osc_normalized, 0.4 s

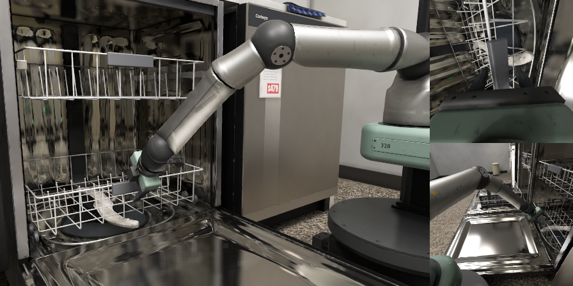R 514 -574 143, 0 -77 -64, 0 64 -77, 61. Camera 938 314 424, -63 -76 -15, -77 64 1

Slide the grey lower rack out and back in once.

[-0.002, -0.043, -0.032, 0.000, 0.000, 0.000, -0.11]
